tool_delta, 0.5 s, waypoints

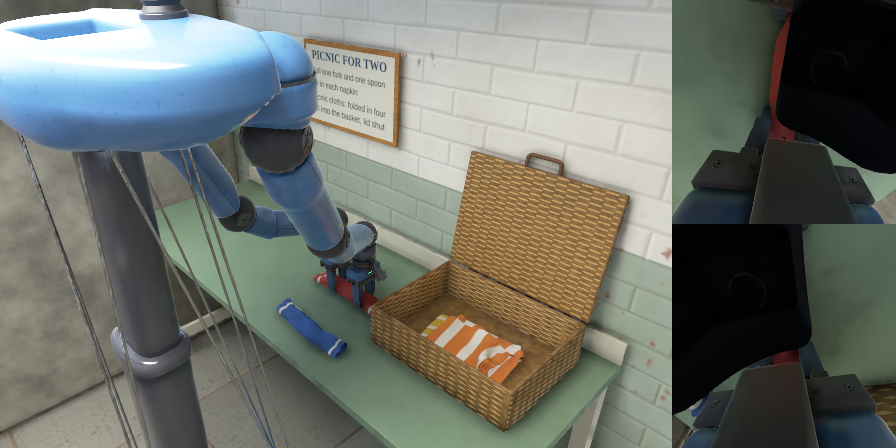R 57 935 1278, 0 100 0, 74 0 67, 37. L -22 935 1368, 0 100 0, -74 0 -67, 36. Base. Camera 1772, -1 47 88, 100 3 0

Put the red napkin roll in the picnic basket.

R501500500500500500491 L499500500500500500491 B500500500
